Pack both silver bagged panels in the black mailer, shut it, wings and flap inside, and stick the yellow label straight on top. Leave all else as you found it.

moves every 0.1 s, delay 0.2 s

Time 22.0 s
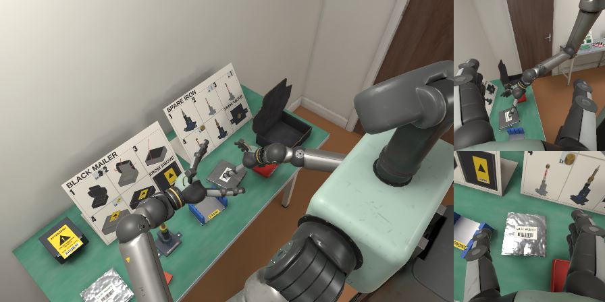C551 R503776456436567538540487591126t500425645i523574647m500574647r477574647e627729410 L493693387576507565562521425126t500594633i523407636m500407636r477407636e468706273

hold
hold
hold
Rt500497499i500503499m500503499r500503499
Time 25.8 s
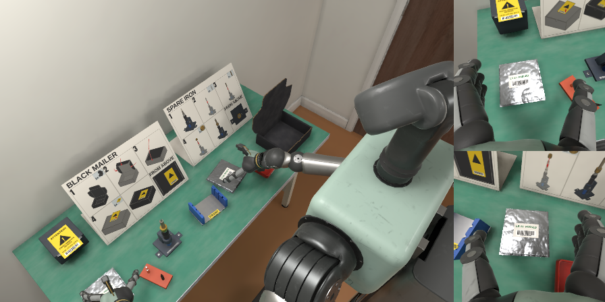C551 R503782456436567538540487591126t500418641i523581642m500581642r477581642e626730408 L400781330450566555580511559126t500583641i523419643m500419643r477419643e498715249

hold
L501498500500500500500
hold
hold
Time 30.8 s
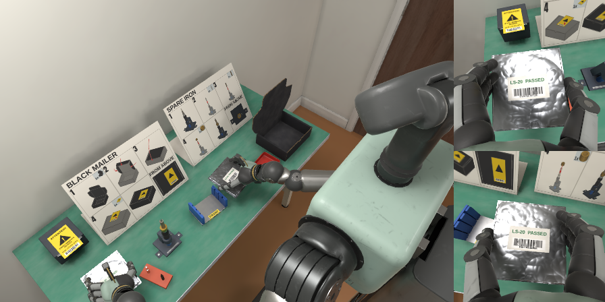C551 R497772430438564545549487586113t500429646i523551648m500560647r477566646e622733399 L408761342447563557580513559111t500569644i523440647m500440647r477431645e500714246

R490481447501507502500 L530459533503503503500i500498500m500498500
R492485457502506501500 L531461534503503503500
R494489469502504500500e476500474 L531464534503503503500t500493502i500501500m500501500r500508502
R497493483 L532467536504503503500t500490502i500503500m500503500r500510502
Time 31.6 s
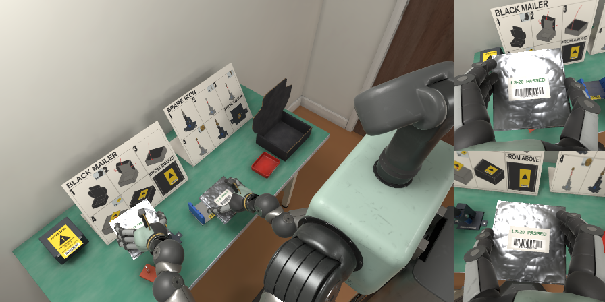C551 R493764407442562553558486580114t500429646i523551648m500560647r477566646e606735380 L433733371447554566583515554107t500567645i523443648m500443648r477431646e502720254

Lt500492502
L501498500t500494501i500499499m500499499r500512502
Rt500515504m500490501r500483503 Lt500495501i500498500m500498500
Lt500496501i500497500m500497500r500510503
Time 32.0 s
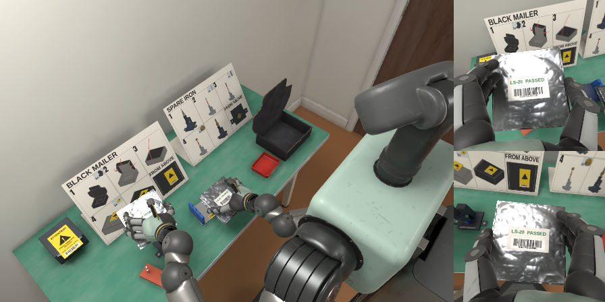C551 R492764407442562553558486580114t500428646i523551648m500559647r477565646e606735380 L435731372448553567583514554107t500568645i523443647m500443647r477431645e502720256

Lt500496501i500497500m500497500
R502499501 L502500500t500497501r500508502
R502500501 L502500500m500498500
Lt500496501m500499500
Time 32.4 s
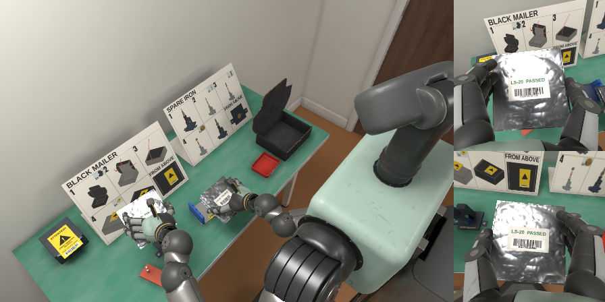C551 R492764407442562553558486580114t500428646i523551648m500559647r477565646e606735380 L435732372448553567583514554111t500569644i523441648m500440647r477431645e502721256

R502499500 Lt500494501r500509502
Lt500491502i500501500m500502500r500511502
Rt500513504r500484502 Lt500490502i500502500m500503500r500512502
B500498500
Rm500491501 Lt500491502r500511502 B501492500
Rm500491501 Lt500493502i500499500m500499500r500510503 B501484500
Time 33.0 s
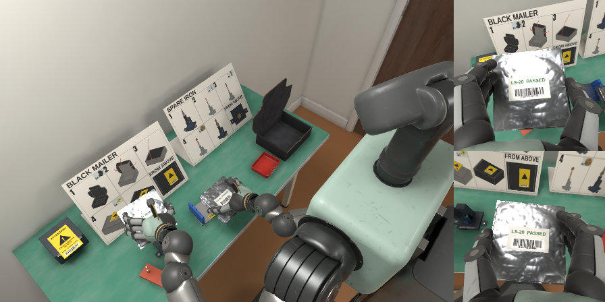C551 R493764407442562553558486580114t500427646i523551648m500559647r477565646e607735380 L435732373448553567583514554109t500569644i523442647m500442647r477432645e502721256

Rt500515504 Lt500495502 B500476500
Lt500496501r500509502 B500469500
Rm500490501 Lt500496501i500498500m500498500r500508502 B501462500
Lr500508502 B501455501
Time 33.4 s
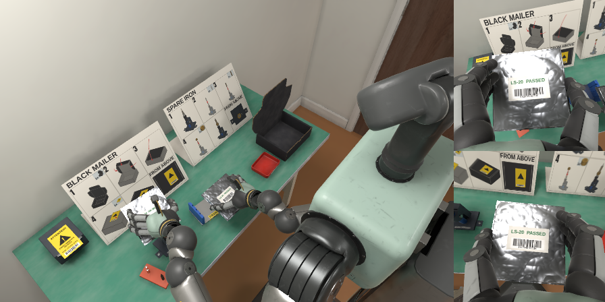C551 R499764415442562553558486580114t500427646i523551648m500559647r477565646e613735388 L441732380448553567583514554111t500569644i523441647m500441647r477432646e508721264

Rt500513504m500491501 Lr500508502 B501449501
Rt500512503 Lt500493502i500501500m500501500r500511503 B502443500
Ri500501499m500492501r500485502 Lt500491502i500502500m500502500r500512503 B502438500
Rt500511503r500486502 B501436500
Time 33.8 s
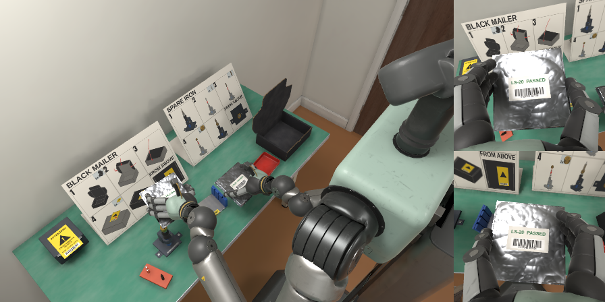C551 R513764431442562553558486580114t500427645i523551648m500559647r477565646e627735405 L455732396448553567583514554112t500569644i523440648m500440647r477432646e523721280

Rt500510504i500502500m500493501r500487502 B501433500
Rt500508503i500503500m500495501r500488502 Lr500511502 B502432500
Rt500507503i500504500m500496501r500490502 Lt500492502r500510502 B502431501
Rt500508503i500502500 Lt500493502 B502431501
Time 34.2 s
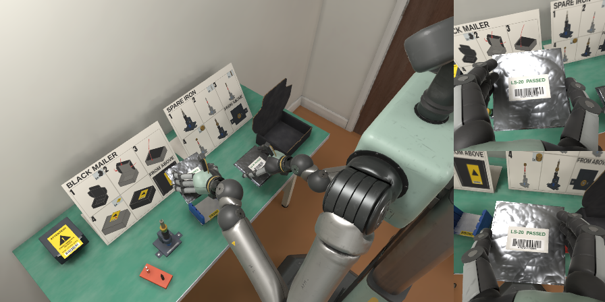C551 R530764452442562553558486580114t500426645i523552648m500558648r477564646e647735427 L472732417448553567583514554110t500569644i523441647m500441647r477432646e542721303

Rt500513504i500499500m500495501r500488502 Lt500494502 B502432500
Rt500517505i500496500m500493500r500486502 Lt500495501i500499500m500499500r500510502 B501435500
Rt500518505r500485502 Lr500509502 B501438500
Rt500519504i500496500m500490500r500483502 L501499498t500495501 B501440501
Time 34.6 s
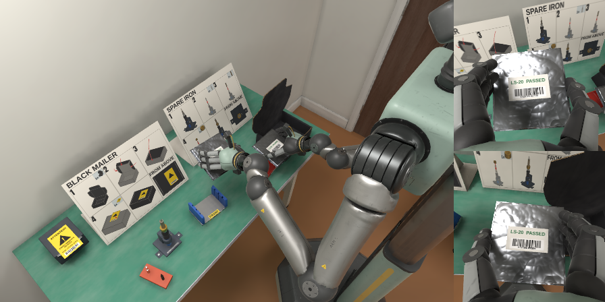C551 R550764475441562552558486581114t500426645i523554648m500558648r477564646e666735450 L492732440447553566583515554110t500569644i523441647m500441647r477432646e561721326

Ri500497500 Lr500508502 B501445501
Rt500515503i500499500m500490501r500483502 B501451500
Rt500511503i500502500m500491501r500485502 B501456500
Rt500507502i500504499m500493501r500487502 Lr500509502 B501462500
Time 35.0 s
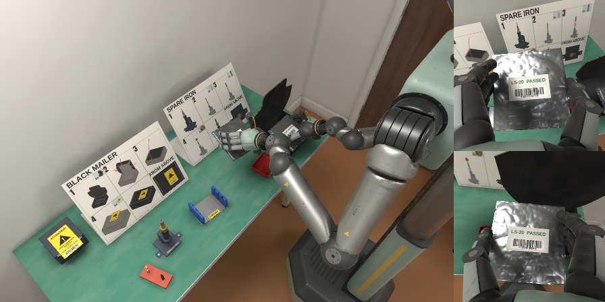C551 R568764496441562552557486581113t500428645i523550648m500559647r477565646e681735468 L510732461447553566583515554111t500570644i523441647m500441647r477432646e577721344

Rt500505502i500505500m500496501r500489502 Lt500494502 B501471500
Rt500504501i500505499m500497500r500491501 B501479500
Ri500504499m500499500r500492501 B500487500
Rt500503501i500504499r500493501 Lt500493502 B500494500
